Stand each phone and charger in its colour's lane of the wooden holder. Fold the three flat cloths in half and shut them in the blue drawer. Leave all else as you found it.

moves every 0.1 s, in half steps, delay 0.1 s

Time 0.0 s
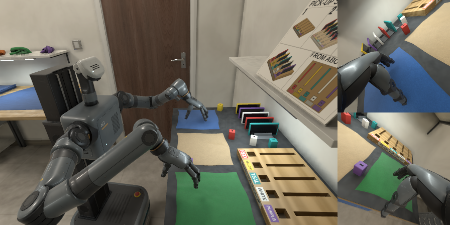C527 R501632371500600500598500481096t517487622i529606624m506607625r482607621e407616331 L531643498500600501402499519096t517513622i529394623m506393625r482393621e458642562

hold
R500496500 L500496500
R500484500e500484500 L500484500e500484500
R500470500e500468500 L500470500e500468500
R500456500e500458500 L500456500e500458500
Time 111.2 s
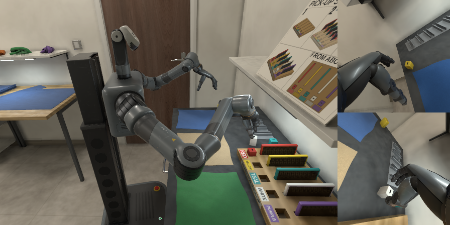C527 R591634438531594484544501590046t517516624i526578624m506578625r487540567e508605360 L555613544499600500401499485096t517513622i529394623m506393625r482393621e464612580

R506518497
R506518497502500501500
R506518497
R505518499
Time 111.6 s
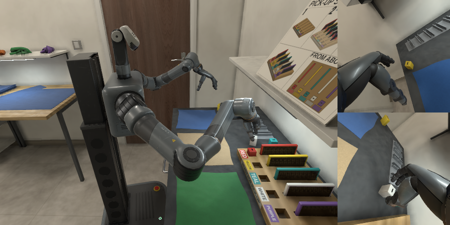C527 R593638438530594485544500590046t517516624i526578624m506578625r487540567e507607360 L555613544499600500401499485096t517513622i529394623m506393625r482393621e464612580

R504514498501500498500
R503508499
R501504498
R500502500
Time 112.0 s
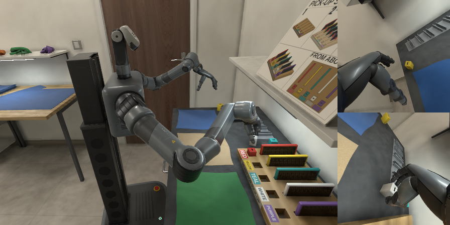C527 R593640437531594485544500590046t517516624i526578624m506578625r487540567e507607360 L555613544499600500401499485096t517513622i529394623m506393625r482393621e464612580

hold
hold
Rt500505500i500496500m500494499
hold
Ri500496500
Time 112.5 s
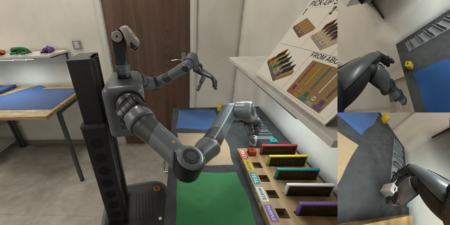C527 R593640437531594485544500590042t517518624i526576624m506575625r487540567e507608360 L555613544499600500401499485096t517513622i529394623m506393625r482393621e464612580

Rt500504500i500496500m500495500
Rt500504500i500496500
Ri500496500m500496500
Rt500504500i500496500m500495500
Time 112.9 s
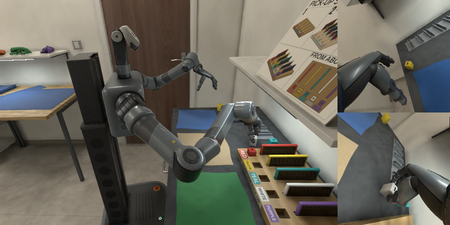C527 R593640437531594485544500590030t517523624i526571624m506569624r487540567e507608360 L555613544499600500401499485096t517513622i529394623m506393625r482393621e464612580

Rt500504500i500496500
Rt500499500i500496500m500501500
Ri500499500m500501500
Rt500508498i500498499m500496498r500500499
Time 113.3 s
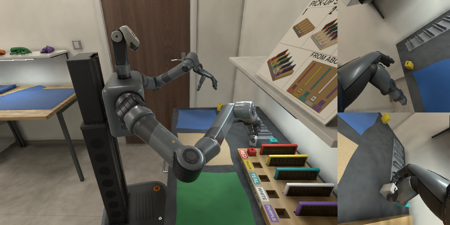C527 R593640437531594485544500590029t517523624i525568625m506568625r487540567e507608360 L555613544499600500401499485096t517513622i529394623m506393625r482393621e464612580

Rt501517496i500495499m500492498r500500497
Rt501521495i499491498m500489497
Rm500490497r500500497
Ri499490497m500489496r500500497
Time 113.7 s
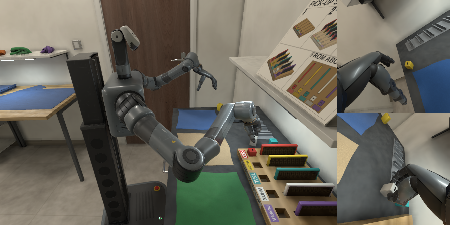C527 R593640437531594485544500590025t517526623i525567624m506567625r487540564e507608360 L555613544499600500401499485096t517513622i529394623m506393625r482393621e464612580

Rr500500497
Rt502519495r500500497
hold
Rr500500497
R500494500
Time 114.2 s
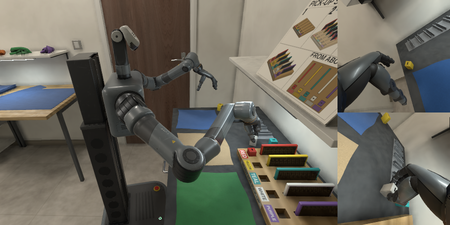C527 R593640437531594485544500590025t517525623i525567624m506566624r487540560e507608360 L555613544499600500401499485096t517513622i529394623m506393625r482393621e464612580

R500484500
R494474499r500501499
R485468498500496500500
R469468494500490500500
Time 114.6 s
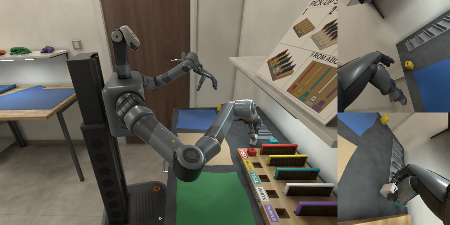C527 R592637437531594486543500590025t517525623i525567624m506566624r487541558e507606359 L555613544499600500401499485096t517513622i529394623m506393625r482393621e464612580

R450474490500486500500r500501499
R432480486499482502500
R420478482499478502500
R424478468500478500500
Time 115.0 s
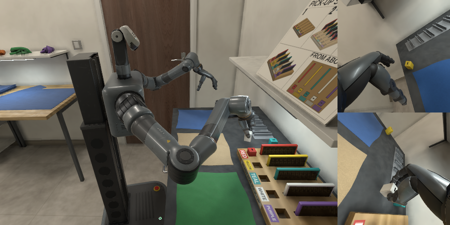C527 R581631435532594489533500595025t517525623i525567624m506566624r487542557e499601351 L555613544499600500401499485096t517513622i529394623m506393625r482393621e464612580

R438484448500480500500
R459490428499484502500
R478494414499490502500
R492498410499492502500
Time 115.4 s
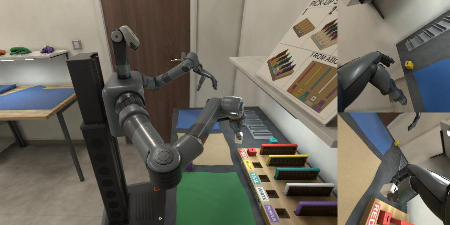C527 R569628423534594493520500598025t517525623i525567624m506566624r487542557e484591341 L554613544499600500401499485096t517513622i529394623m506393625r482393621e464612580

R496500407500494500500e442454476
R496500407500494500500
R496500407499494502500
R496498407499494502500
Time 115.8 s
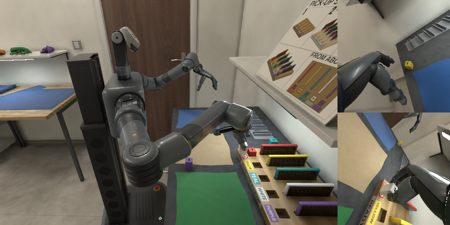C527 R568628403534594495515499599025t517525623i525567624m506566624r487542557e473585337 L555613544499600500401499485096t517513622i529394623m506393625r482393621e465612580

R497500406499494502500
R496500407500494500500e474526497
R496502415500494500500e480518498
R496502419499494502500
